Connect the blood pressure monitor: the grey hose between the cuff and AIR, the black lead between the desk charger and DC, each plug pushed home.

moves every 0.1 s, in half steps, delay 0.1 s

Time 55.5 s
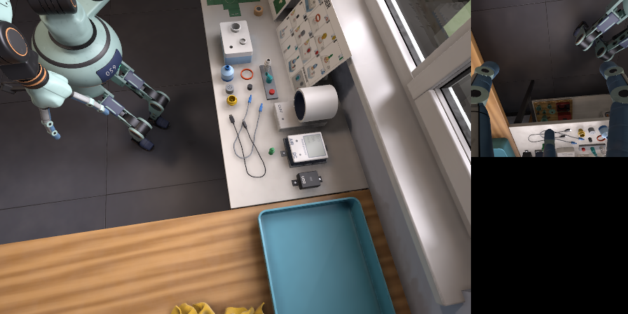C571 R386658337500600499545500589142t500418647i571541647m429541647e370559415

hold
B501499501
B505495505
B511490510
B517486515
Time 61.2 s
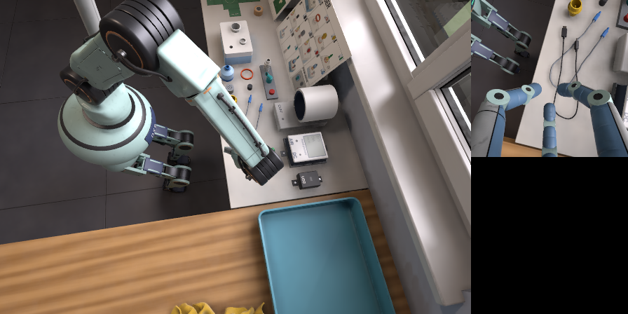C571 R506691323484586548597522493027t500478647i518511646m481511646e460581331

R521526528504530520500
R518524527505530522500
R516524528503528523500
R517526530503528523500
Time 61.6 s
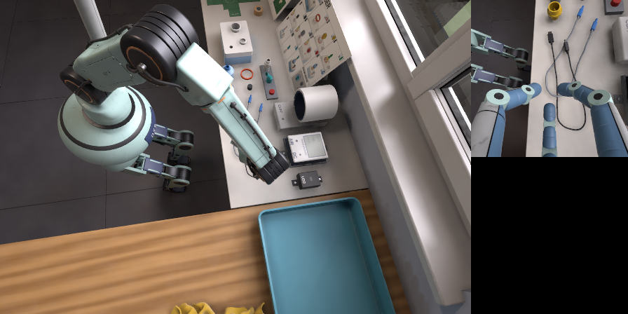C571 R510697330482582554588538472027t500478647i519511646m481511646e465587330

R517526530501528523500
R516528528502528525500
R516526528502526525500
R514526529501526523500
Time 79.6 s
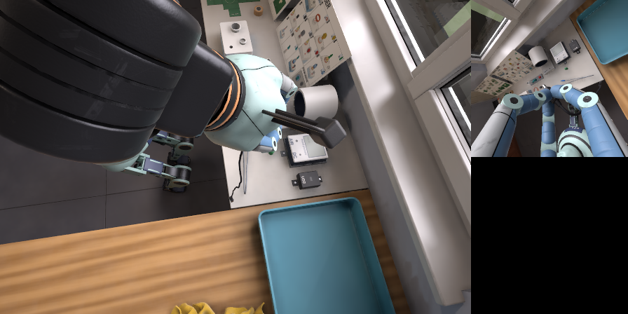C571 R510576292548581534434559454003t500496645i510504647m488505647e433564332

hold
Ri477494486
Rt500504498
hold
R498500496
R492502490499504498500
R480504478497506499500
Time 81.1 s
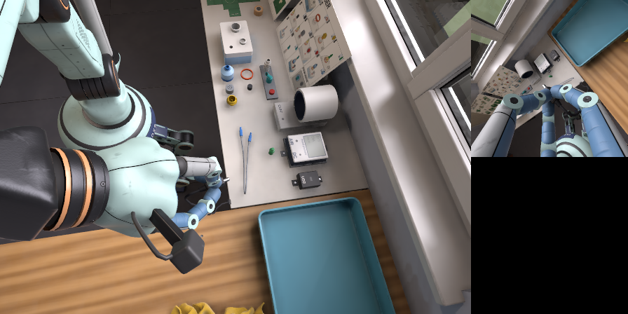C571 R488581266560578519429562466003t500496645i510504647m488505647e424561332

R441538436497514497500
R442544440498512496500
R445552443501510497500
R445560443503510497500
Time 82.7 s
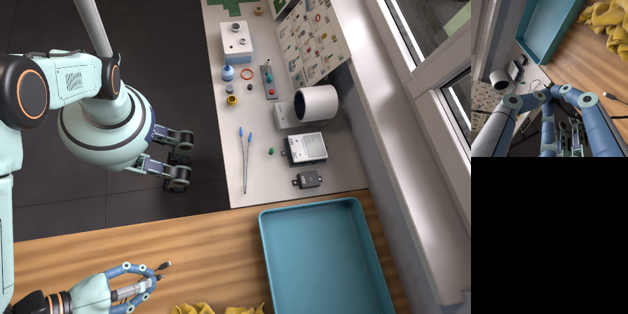C571 R453653230571568519433573488003t500495645i510504647m488505647e413577300

R510612498504494498500
R516612502502492499500
R521610504502490499500
R526606506500490500500
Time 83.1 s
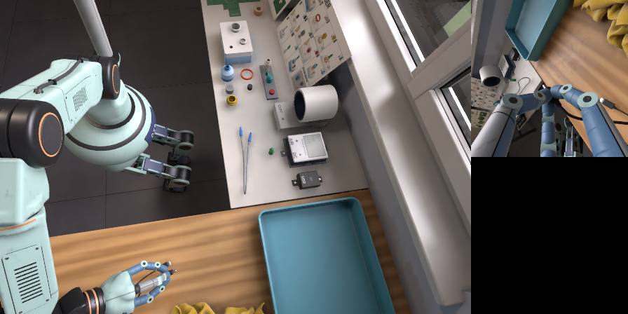C571 R456678230570566525435574487003t500495645i510504647m488505647e415588289

R534606509497488499500
R540604513495486498500
R546604516495484498500
R547596515493484499500
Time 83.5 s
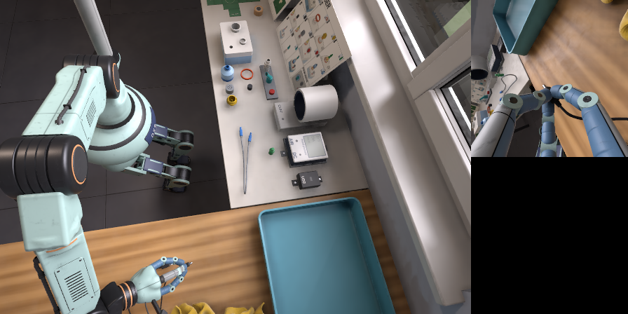C571 R464701233568566531437575479003t500495645i510504647m488505647e419602280

R545582514493486499500
R536564513494488500500
R524544510496492500500
R513524505497496499500
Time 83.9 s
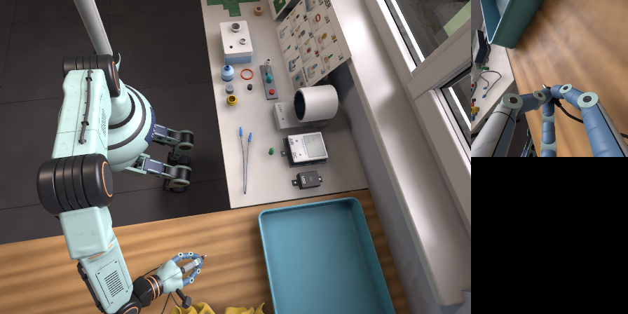C571 R472718236565567536441574469003t500495645i510504647m488505647e426615276

R504508500
hold
hold
R500512500
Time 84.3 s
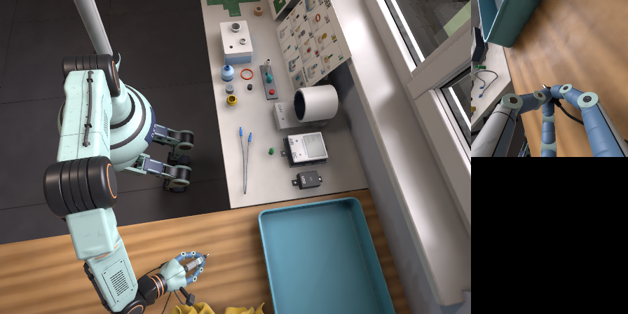C571 R473720236565567536441574468003t500495645i510504647m488505647e427617275

R500524500
R500528500i478493487
R500524500
R501514502
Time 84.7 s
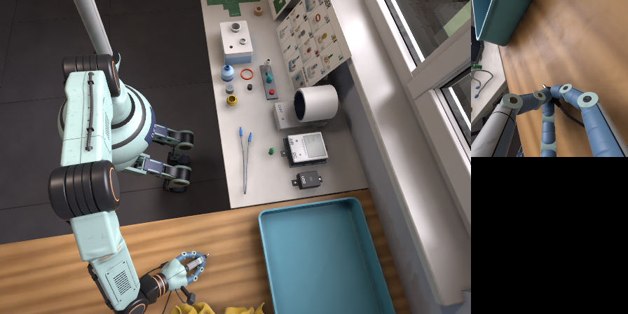C571 R473725236565567536441574468003t500495645i510504647m488505647e427620274

R500504500
R500500500
hold
Rt500503499i483494491m516494491
Rt500501499i494498497m506498497
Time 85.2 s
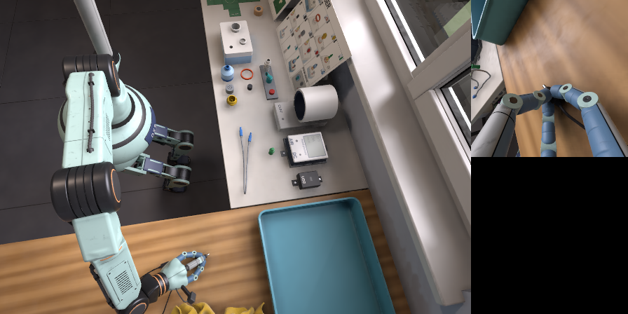C571 R473726236565567536441574468003t500495645i510504647m488505647e428621274

Rt500499500i501501500m499501500
Rt500497500i503502500m498502500
Rt500495500i504503500m496503500
Rt500486501i509507499m491507499
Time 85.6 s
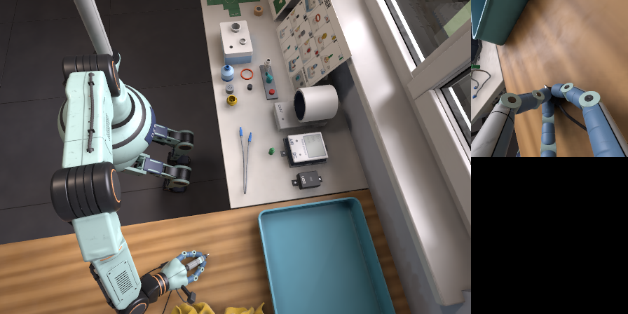C571 R473726236565567536441574468008t500493645i513505647m486506647e428621274

Rt500487501i507506499m493506499
Rt500490501i504504500m497503500
Rt500496501
hold
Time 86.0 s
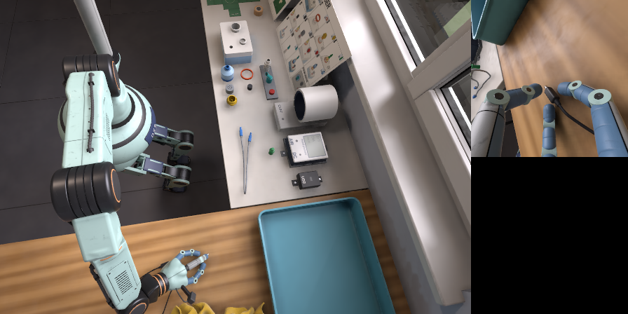C571 R473726236565567536441574468028t500478646i520511647m480511646e428621274

Ri499500500m501500500
R500498500
hold
R497492499
R497482499
R495468498
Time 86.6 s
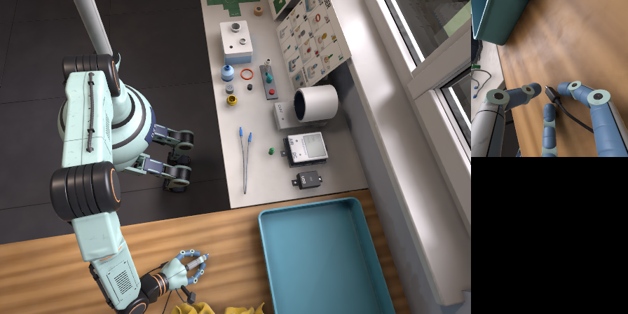C571 R473725236565567536441574468028t500478647i519511647m480511646e427621274

R496456500
R499442509
R506430524
R515420541500498500500
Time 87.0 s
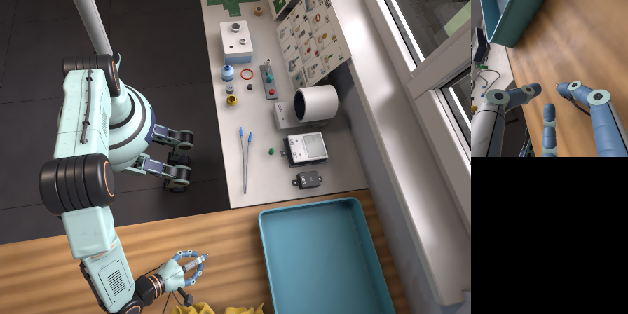C571 R473716237565567536441574468028t500478647i519511647m480511646e427613277

R524418557500494500500
R532424567498486501500
R537430573496480502500
R542438580496476500500
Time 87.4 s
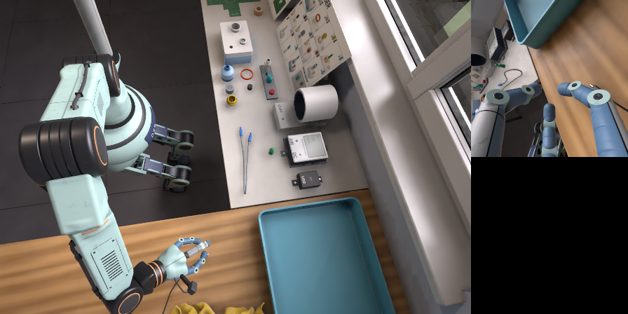C571 R477698248563568538443574464028t500478647i519511647m480511646e430596287

R545446587496472500500
R548460593496470502500
R552472598498468501500
R554486599500466500500
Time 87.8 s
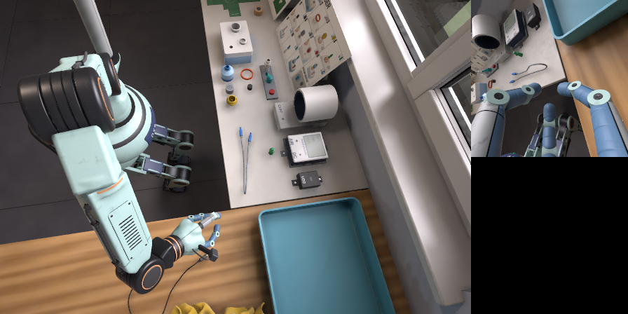C571 R486687268555570546450571451028t500478647i519511647m480511646e436584301

R553500599501464502500
R552512598501464502500
R551524596503464501500
R550534594504462500500
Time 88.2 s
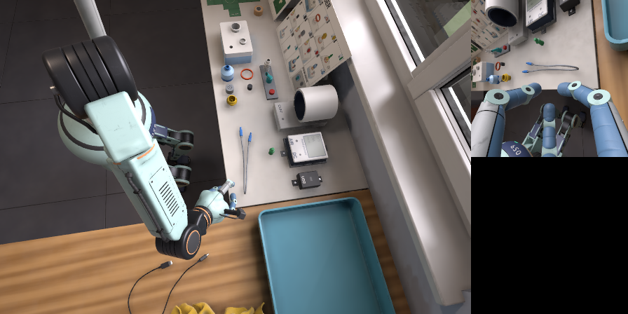C571 R497686290540571558464571439028t500478647i519511647m480511646e445582310

R547542591505464502500
R544548588503466503500
R541554587503466501500
R539562583504474500500
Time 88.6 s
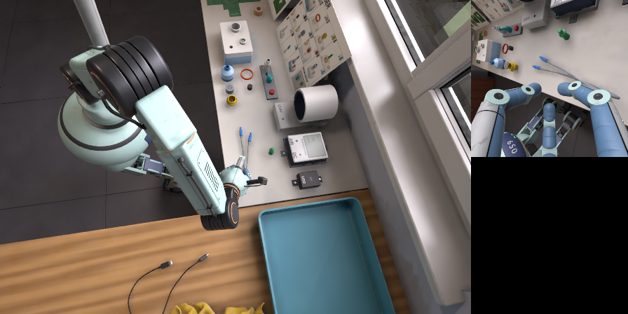C571 R507695311521570569481572433028t500478647i519511647m480511646e457588315

R538568584503482501500
R533568577500492500500
R527566573
R519558561
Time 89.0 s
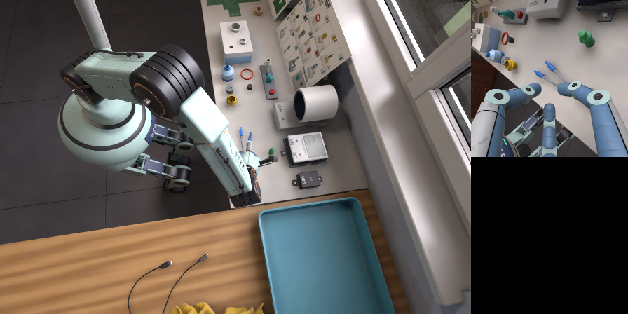C571 R514709329510568572491573432028t500478647i519511647m480511646e468598319

R511544547
R507530532
R504520520
R501510508
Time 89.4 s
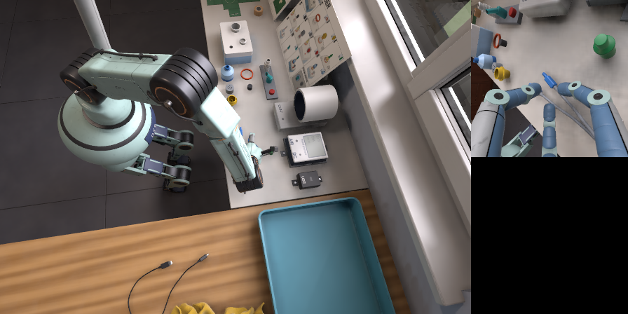C571 R517720341510568572491573432028t500478647i519511647m480511646e474603323

hold
hold
R500502504
R499508509
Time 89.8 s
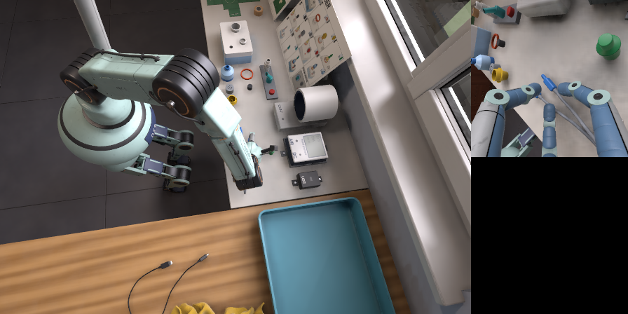C571 R517721342510568572490573432028t500478647i519511647m480511646e474604323

R502512514498502501500
R503514518496504502500
R502516521496504500500
R501516519497504499500
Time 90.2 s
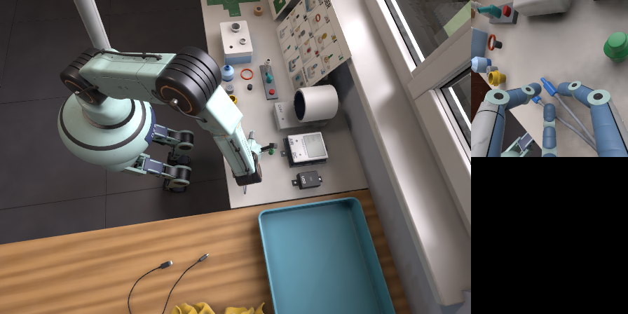C571 R518724345511570571489572431028t500478647i519511647m480511646e475604325

R502512514498504501500
R502508510
R500504506
hold
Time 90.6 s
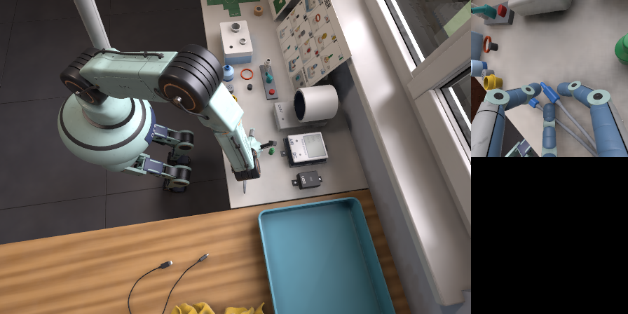C571 R518726348513571570487571431027t500478647i519510646m481511646e476605327

Ri501501500
Rm500501501
Rt500505500i496499500m504499501
R500506500
R500510500t500505500i496498500m505498500
Rt500505500i496499500m505498500
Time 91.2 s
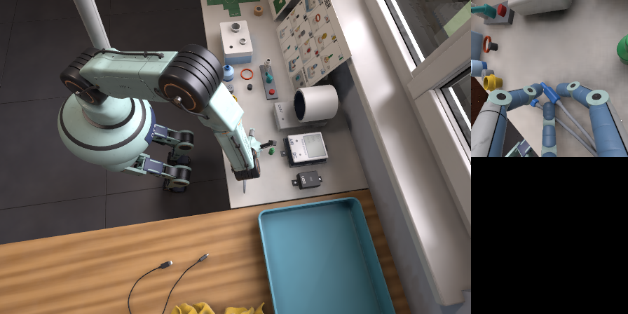C571 R518726348513571570487571431020t500482647i516509646m483508647e477605327

Rt500505500i497500501m505500500
Rt500505500i497500501m505500500
Rt500505500i500502501m501502500
Rt500505500
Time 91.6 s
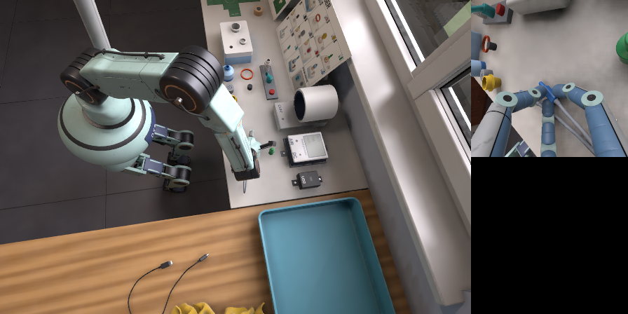C571 R518727348513571570487571431010t500488647i513505646m487505647e477605326

Rt500503500
Rt500505497i493498497m508498497
Rt500509494i487494493m514494493
R500498500t500512492i482491490m519491489
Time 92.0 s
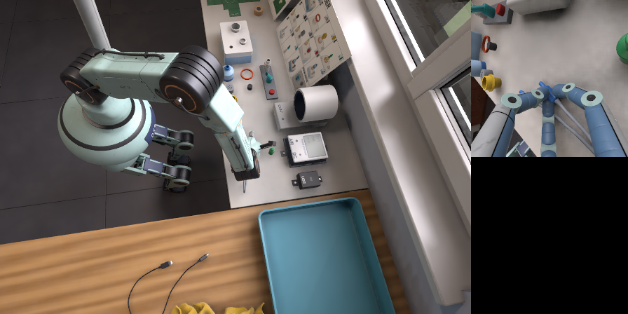C571 R518727348513571570487571431008t500491647i513505646m487505646e477605326

R500490500t500511494m518492490
R498478501i483493491
R496466502
R491452504t500507496
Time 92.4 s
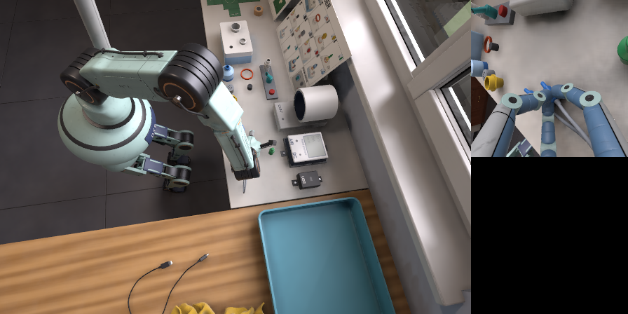C571 R518725348513571570487571431002t500496644i512504646m489504646e476603327

R487446505
R489456505
R493472503
R496486502
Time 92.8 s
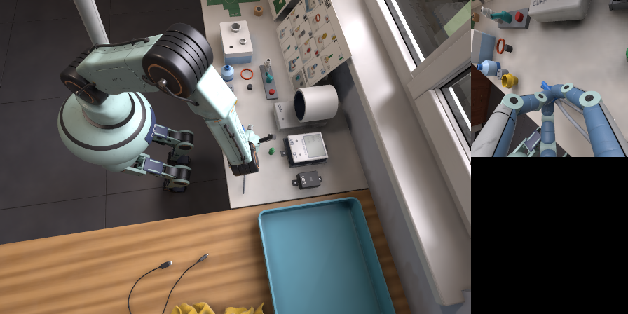C571 R515714349513571569487571430001t500498643i512504646m489503646e471595329

hold
hold
hold
R496486502496496502500
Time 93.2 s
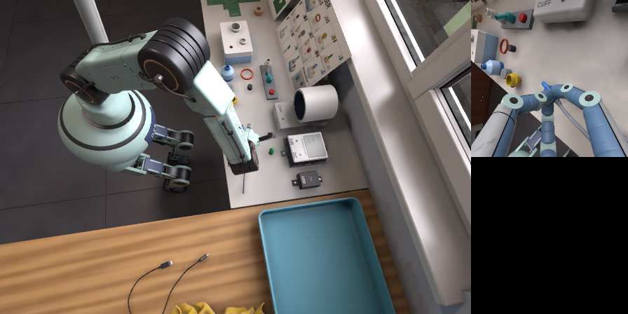C571 R515713349513571570487571431001t500498643i512504646m489503646e470593330

R493468503490492502500
R486442508482486503500
R483424511476480504500
R483414516471478503500
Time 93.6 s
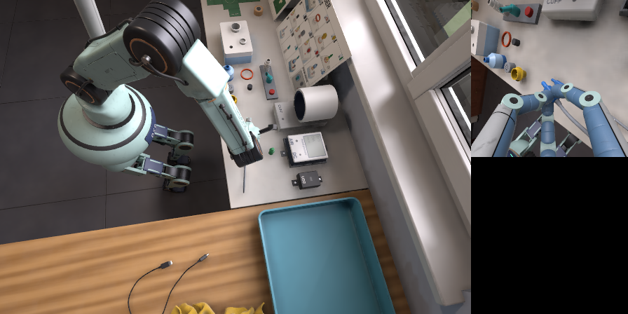C571 R513703350506577563492563423001t500498643i512504646m489503646e466586334

R482416519470478502500
R484418520470478500500
R488420523471480497500
R490422528472480495500
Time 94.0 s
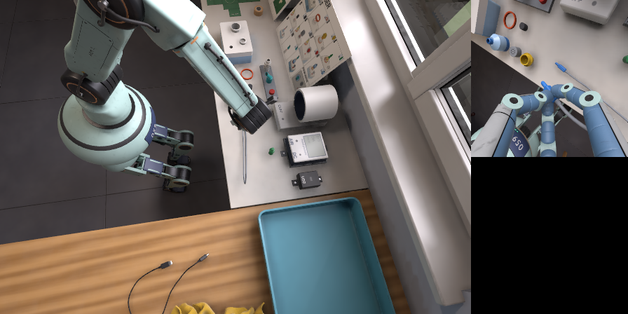C571 R509685354498590544506544411001t500498643i512504646m489503646e452571346

R493426531471480493500
R497426534472478490500
R501428539473478487500
R505436543474480485500
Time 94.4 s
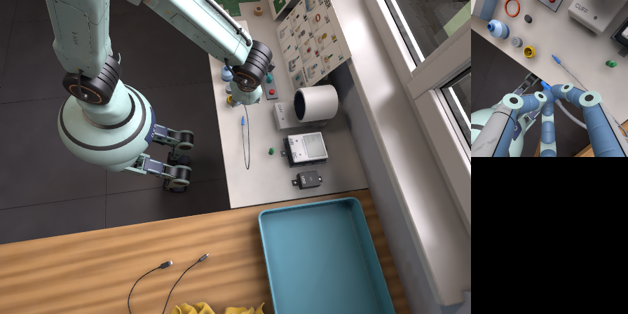C571 R507669360500597524523523405001t500498643i512504646m489503646e437562356

R512440549476480484500
R522448558476478484500
R533460562478478483500
R547482565479480485500
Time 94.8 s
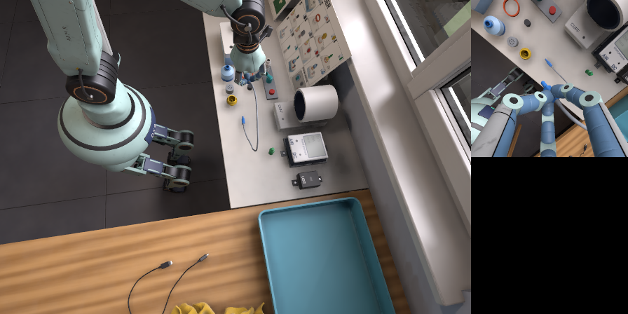C571 R511657371511599506539501408001t500498643i512504646m489503646e427558360

R559502564477482486500
R568530554474486489500
R568552539472490490500
R567568520473494492500
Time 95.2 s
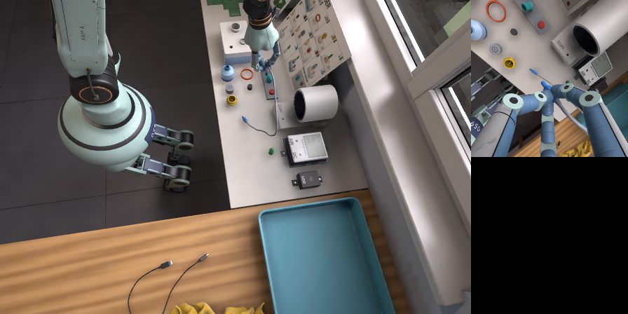C571 R524660384520597489549481415001t500498643i512504646m489503646e435561365

R562578502473496492500
R554584488473498492500
R547586478472498490500
R543588469474498489500
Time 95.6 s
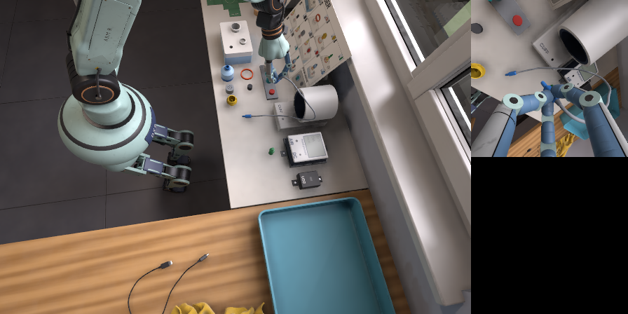C571 R538676384526592470550461423001t500498643i512504646m489503646e452571373

R540588461475498491500
R534586453476498490500
R529584451478498490500
R520578461485498491500
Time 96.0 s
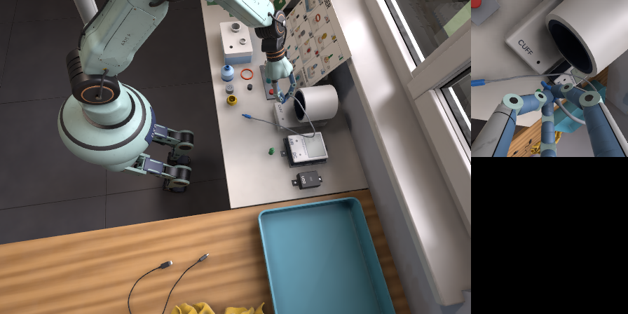C571 R547695375532583455548444432001t500498643i512504646m489503646e465583378

R513568473491498495500
R506550482495500498500
R501530493
R499514498
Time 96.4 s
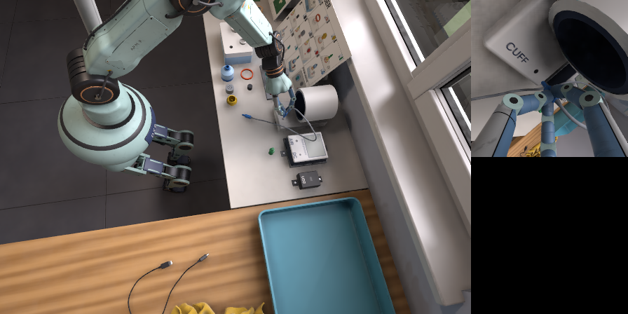C571 R550708371535579450546439436001t500498643i512504646m489503646e473593380

hold
hold
hold
R501504502497498499500
R500508504
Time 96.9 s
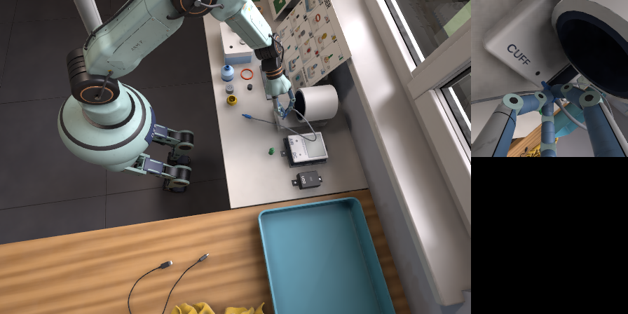C571 R549709371536579450546438436001t500498643i512504646m489503646e474594380

R500510506497498499500
R502512506496498500500
R502512506
R502512504
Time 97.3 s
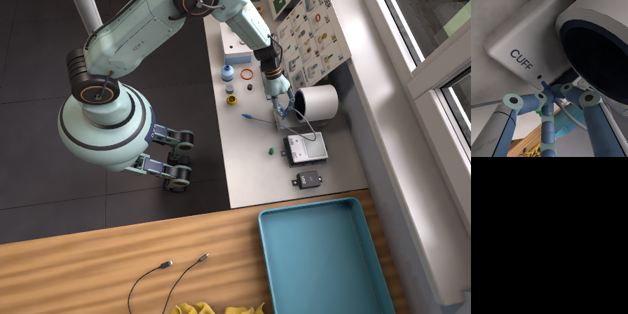C571 R550711372537577448547437438001t500498643i512504646m489503646e475596382

R501510502
R500508500
R500506500
R500506500
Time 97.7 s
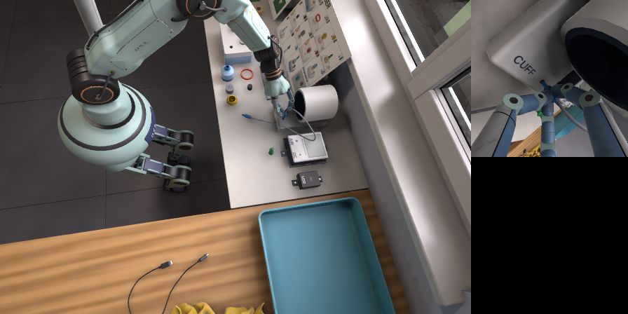C571 R550713372537577448547436439001t500498643i512504646m489503646e476598383

R500504500
R500502500
hold
hold
R500504500t500509494i479491486m523491485
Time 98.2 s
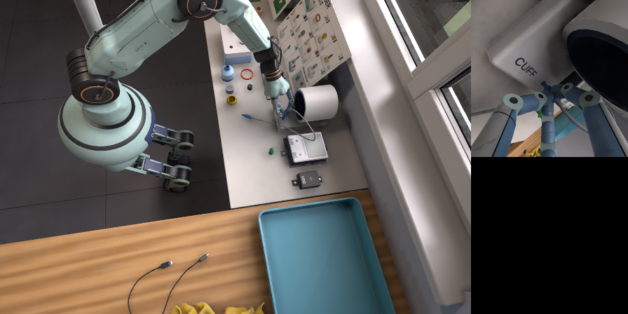C571 R550714372537577448547436439001t500498643i512504646m489503646e476598383

R500508500t500510494i478490486
R500512500i478490485m524490484
R500514500
R500514500
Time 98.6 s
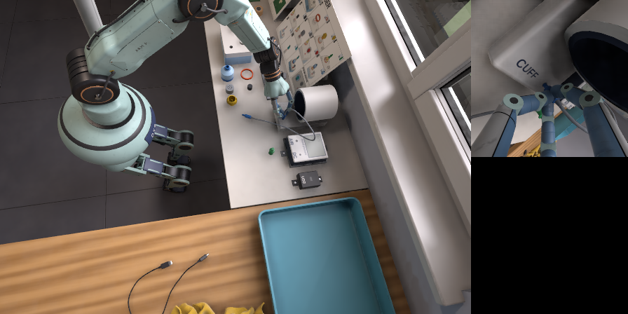C571 R550715372537577448547436439001t500498643i511504646m489503646e477599383

R501516497
R501516497
R501516497
R502512499
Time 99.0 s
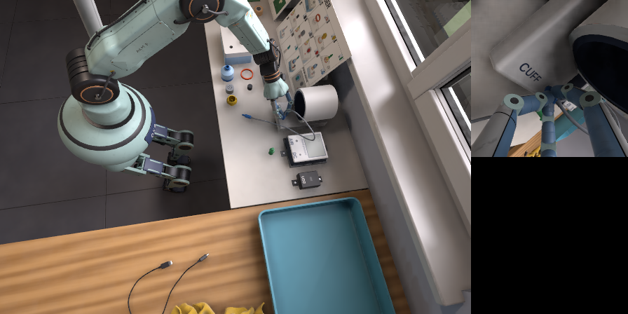C571 R550717372537577448547436439000t500499642i511504646m489504646e478600383

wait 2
R501512497t500510493i475487482m528487479
R501514497i474486481
Rm528486478
Rm528486479
hold
Ri473486481m528487479
hold
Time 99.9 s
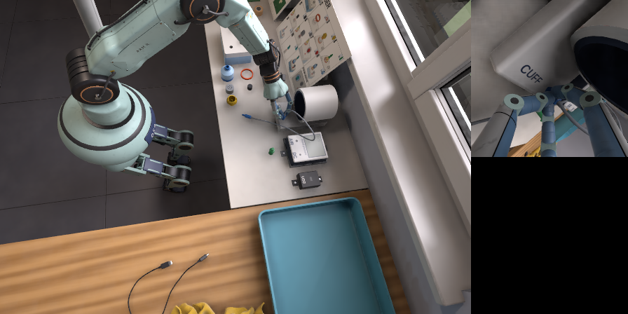C571 R550717373537577448547436439000t500500641i511505645m489503646e478601383

R501508497
R501502497
R501498497
R502494499
hold
